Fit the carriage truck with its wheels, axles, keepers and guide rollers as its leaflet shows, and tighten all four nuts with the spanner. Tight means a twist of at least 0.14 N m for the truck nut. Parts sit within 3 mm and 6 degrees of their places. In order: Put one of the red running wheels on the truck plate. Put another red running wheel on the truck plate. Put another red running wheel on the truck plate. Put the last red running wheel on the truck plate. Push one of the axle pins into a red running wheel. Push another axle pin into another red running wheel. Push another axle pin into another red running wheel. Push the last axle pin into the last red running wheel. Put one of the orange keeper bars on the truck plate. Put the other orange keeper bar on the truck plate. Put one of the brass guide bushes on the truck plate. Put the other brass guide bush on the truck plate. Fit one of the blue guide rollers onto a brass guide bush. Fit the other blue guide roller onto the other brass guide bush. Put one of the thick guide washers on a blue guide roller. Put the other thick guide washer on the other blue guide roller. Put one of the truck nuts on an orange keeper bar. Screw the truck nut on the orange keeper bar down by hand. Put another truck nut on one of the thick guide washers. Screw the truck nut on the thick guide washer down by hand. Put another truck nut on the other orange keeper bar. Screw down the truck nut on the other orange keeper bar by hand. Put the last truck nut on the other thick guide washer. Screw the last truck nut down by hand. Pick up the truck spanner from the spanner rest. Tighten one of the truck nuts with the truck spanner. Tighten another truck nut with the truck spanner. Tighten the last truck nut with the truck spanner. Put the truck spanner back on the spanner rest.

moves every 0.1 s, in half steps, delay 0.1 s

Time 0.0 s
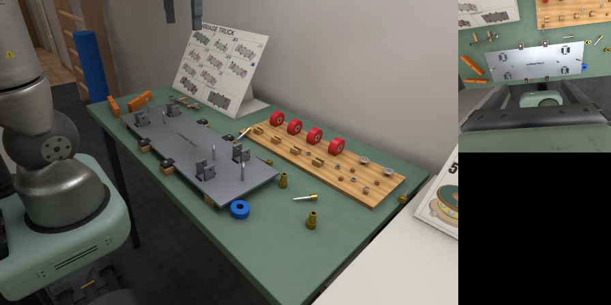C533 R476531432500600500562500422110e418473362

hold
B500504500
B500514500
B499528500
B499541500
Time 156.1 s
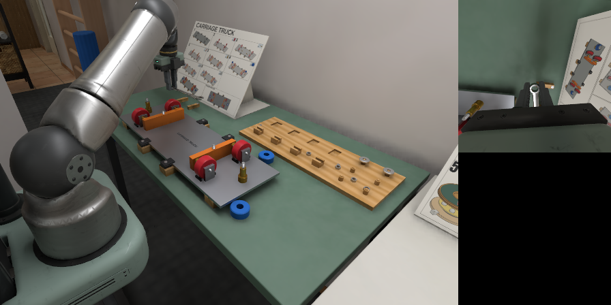C533 R446602517499600500561500579018e457531429

R497532506
R499530501
R499530499
R500526500
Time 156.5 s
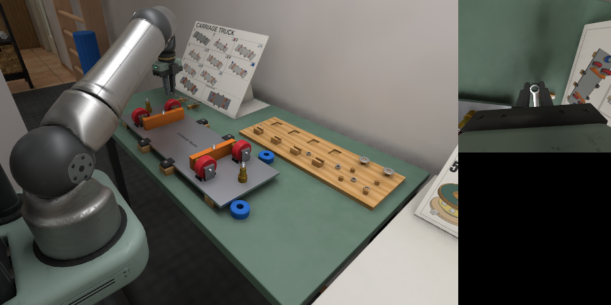C533 R445609519500600500561500579018e457534430

R500514500
R500504500
hold
hold
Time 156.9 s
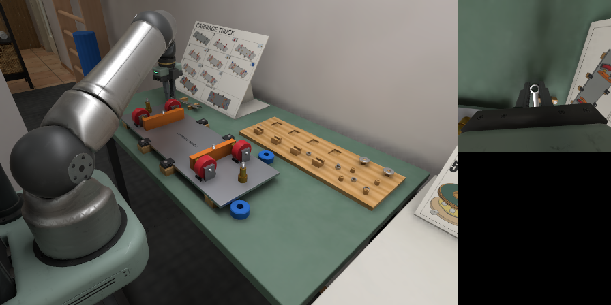C533 R445612519500600500561500579018e457535431

R500500500500500500511
hold
hold
hold
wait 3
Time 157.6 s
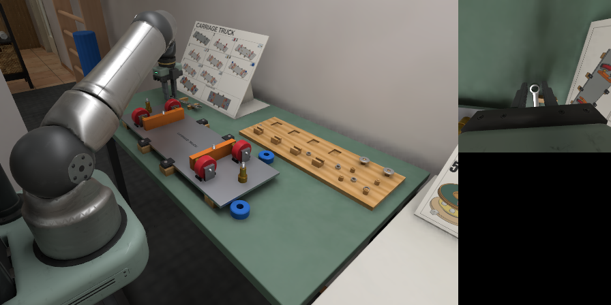C533 R445612519500600500561500579029e457535431

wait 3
R500488500
R501474499
R503466497
R506468491e511484489
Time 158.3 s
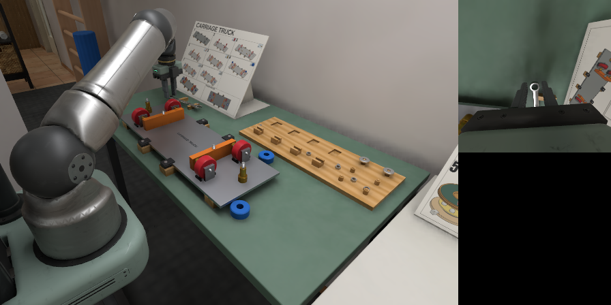C533 R445608518500600500561500579029e457533430

R521478473500502500500
R541486450
R556490432500504500500
R564494420499506501520
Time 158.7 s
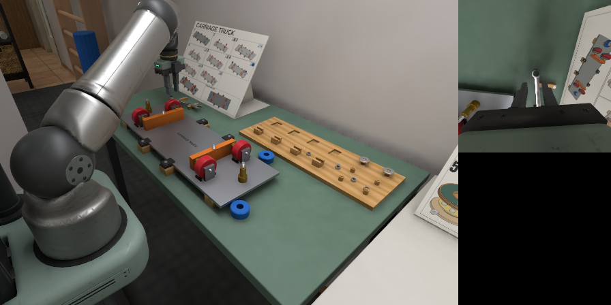C533 R452604510500600500562500578029e466522421

R567496417499506501500
R567496414500504500500
R567496414500504500500
R567494414499506501500e539458432
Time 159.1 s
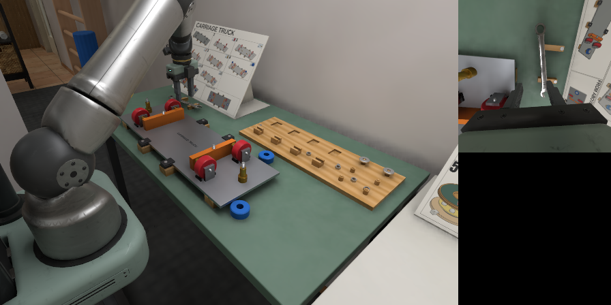C533 R467603492500600501565499576049e476510406

R567496417499506501500e536464432
R568496416499504499500e528464432
R567496417499504499500
R567496417500506500500
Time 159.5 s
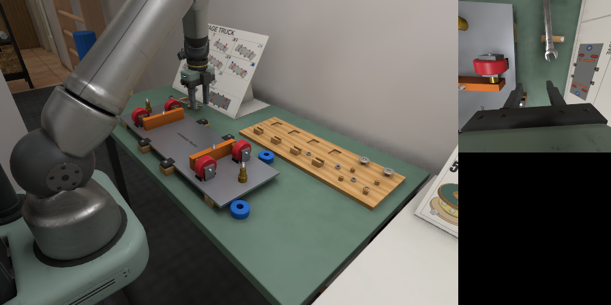C533 R482602473500600500568500573049e482501390

R568496416499506501500
R567496414499504501500
R567496414500504500500
R567496414499506499500
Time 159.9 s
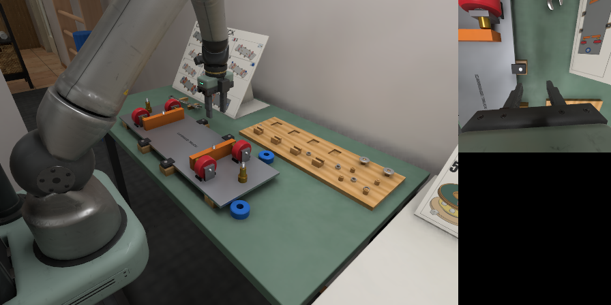C533 R497601454500600501571500570049e485495375

R567496417499506499500
R567496417500506500500
R567496414499506501500e509492442
R568496416e511494443
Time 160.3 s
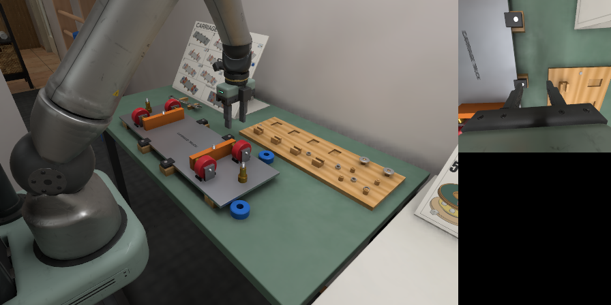C533 R512600435500600500574500567049e486492363

R566496419500504500500e505494449
R560498424500506500500e504496456
R547508440e508502469
R534518460499502499500
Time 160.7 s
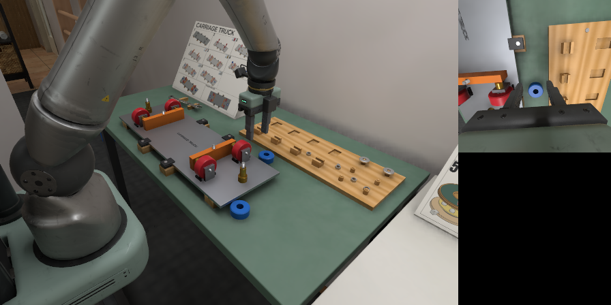C533 R526600418499600500577500564049e488491353

R518528479
R507530490
R501518499
R500506500
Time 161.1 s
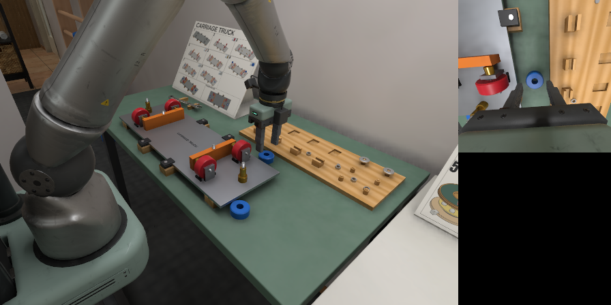C533 R530606414500600500577500564049e490493353

hold
hold
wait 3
R500510500
R500520500
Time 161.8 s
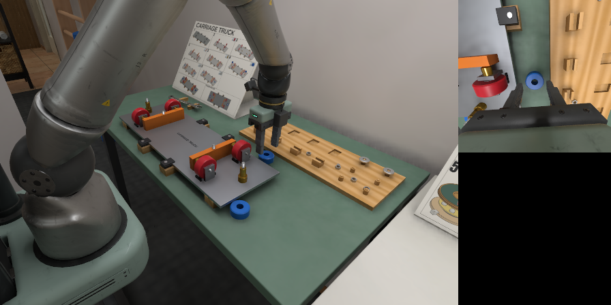C533 R530606414500600500577500564049e491494353

R500524500
R499526501
R499526501
R501522501
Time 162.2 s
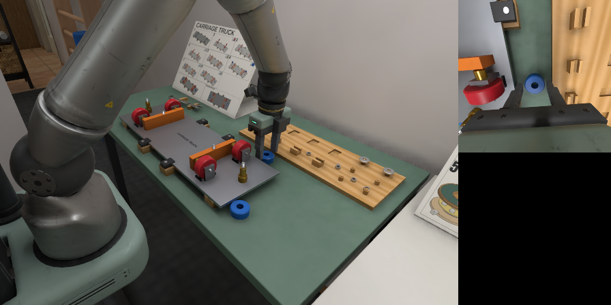C533 R530612414500600500577500564049e494496354

hold
R500502500
R500500500500500500485
hold
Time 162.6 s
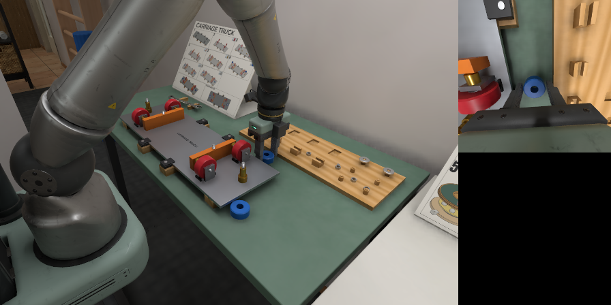C533 R530614414500600500577500564048e494497355

hold
hold
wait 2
R500490500
R500480500
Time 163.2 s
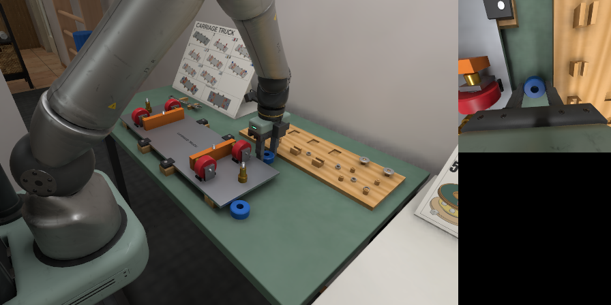C533 R530613414500600500577500564043e494496355

R500470500
R499464499
R497452494
R494440489
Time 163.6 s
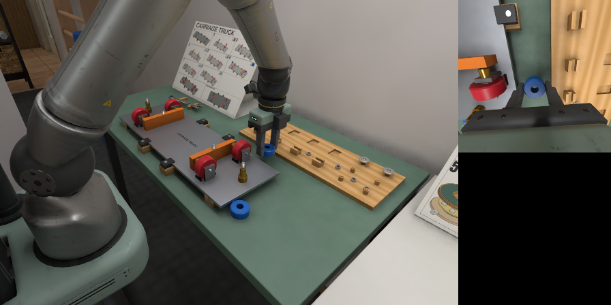C533 R530605413500600500577500564043e489492352

R490438482500502500500
R486444478
R481458470500502503500
R477474461500504503500
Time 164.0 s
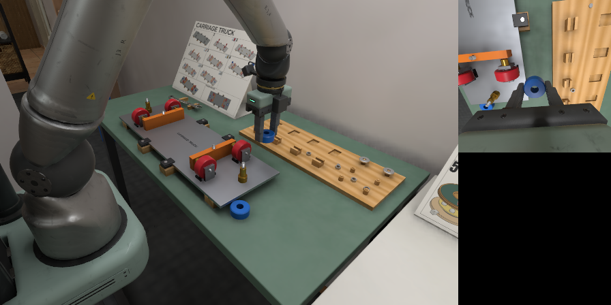C533 R527593408500600500578500563043e480486348

R470482445500504500500
R461486431500504500500
R454488424500504500500
R454488424499506501500
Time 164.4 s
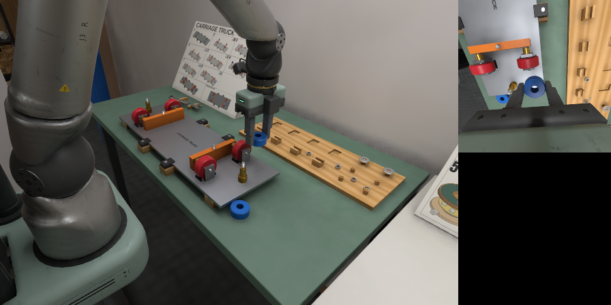C533 R518589394500600501580500560043e464478343

R461494437
R473506451499504501500
R484516470
R491520489500500500500
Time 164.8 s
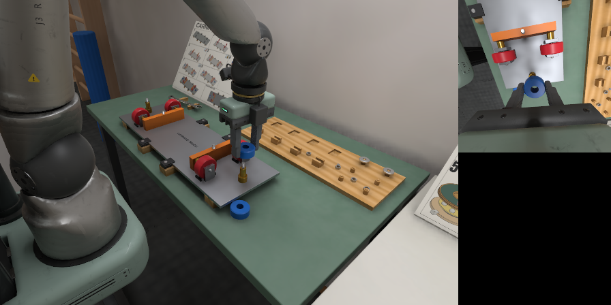C533 R512590383500600500582500558043e453475344

R499514499
R500504500
hold
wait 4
R500504500e508502491
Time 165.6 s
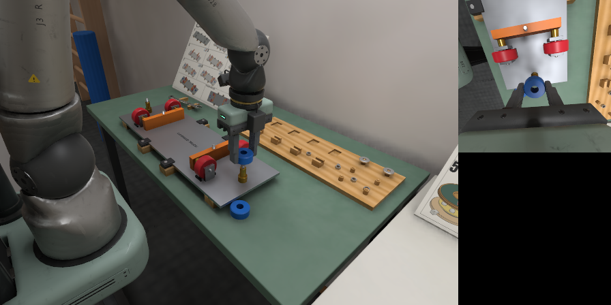C533 R512592382500600500581500558043e454476344

R500510500
R501518499
R500524500
R500524500
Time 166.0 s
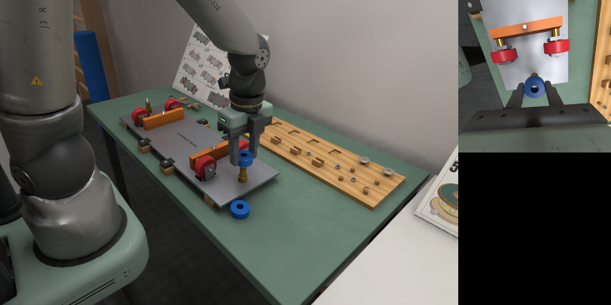C533 R512595382500600500581500558043e458477342

R500520500
R500520500
R500522500
R500522500
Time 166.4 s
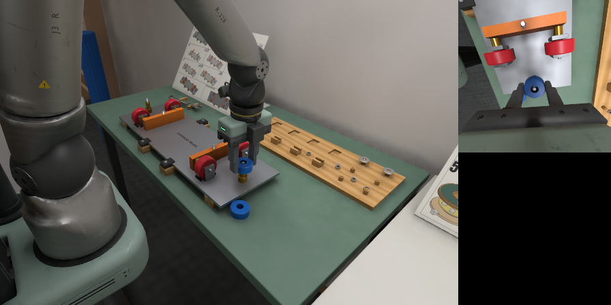C533 R512600382499600500581500558043e463478341

R500520500
R500512500
hold
hold
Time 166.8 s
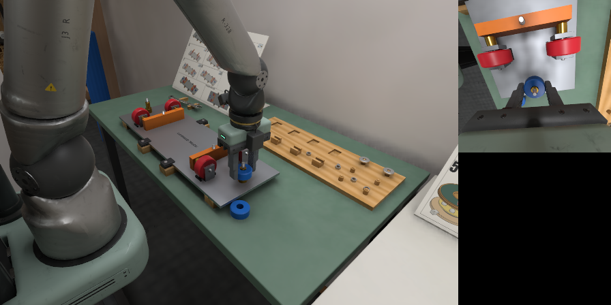C533 R512603382500600500581500558043e465479341

R500502500500500500510
R500502500500500500509
hold
hold
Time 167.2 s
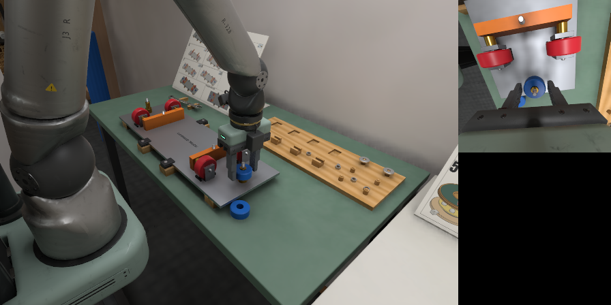C533 R512603382500600500581500558052e465479341

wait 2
R501486501
R501470501
R500452500
R501436499
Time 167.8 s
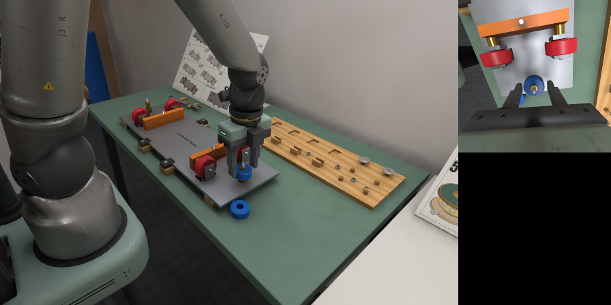C533 R512599382500600500581500558052e459477342

R499428499
R500432500
R500448500
R500466500
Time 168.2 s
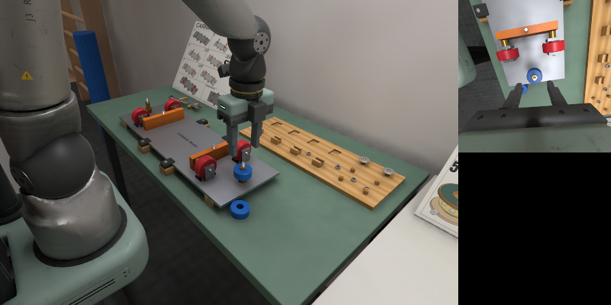C533 R512583383500600500581500558052e445474347

R500484500
hold
R500500500
hold
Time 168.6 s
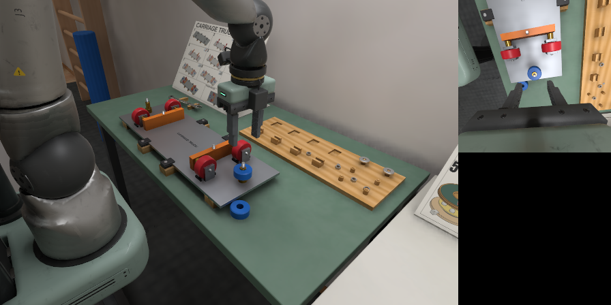C533 R512580382500600500581500558052e443474347

hold
R501502496
R501510487
R501520476501498499500
R501530465501496499500
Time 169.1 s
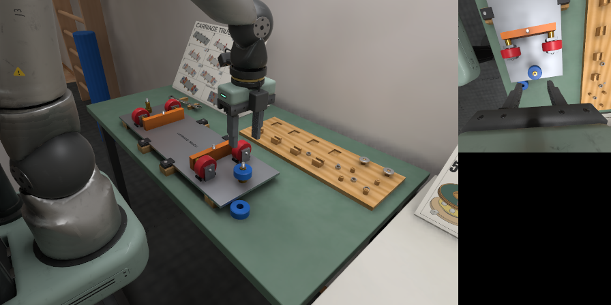C533 R512582380500600500581500558052e444474347

R500536458500496500500
R498540453500496500500e510502498
R494540452500494500500e507502504
R490538453500494500500
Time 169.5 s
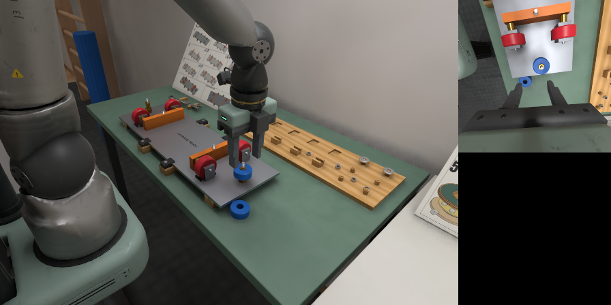C533 R512590371500600501579500561052e446474346

R490532459500496500500
R491524469
R494514480499498499500
R498506490
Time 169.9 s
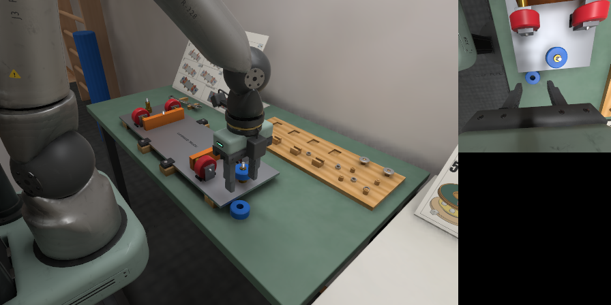C533 R510596363500600501577500564052e447474345

hold
hold
R499508501499500501505
R499518501
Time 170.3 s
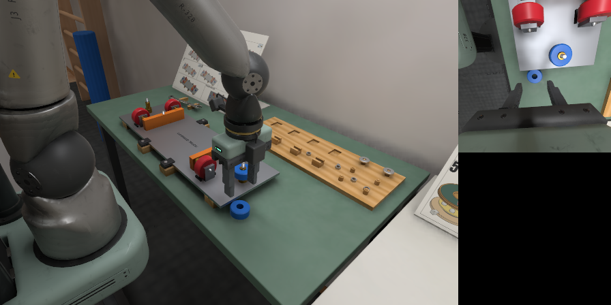C533 R509597362500600500577500564052e448475345

R501528501500500500500
R500534500
R500530500
R500522500
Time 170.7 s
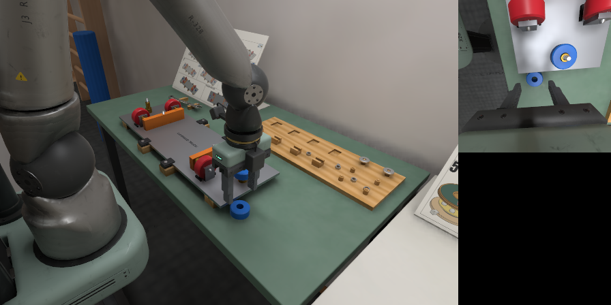C533 R509604362500600500577500564057e455476344

hold
R500502500
R500500500
hold
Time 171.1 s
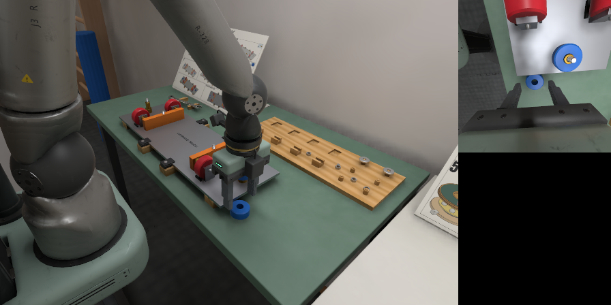C533 R509606363500600500577500564057e456476343

hold
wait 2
R500510500
R500520500
R501526499
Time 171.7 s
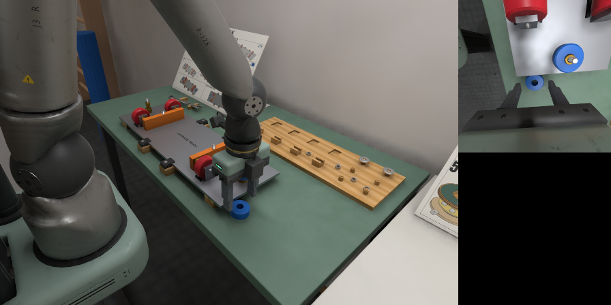C533 R509608363500600500577500564057e459477343

R501526499
R500526500
R500522500
hold
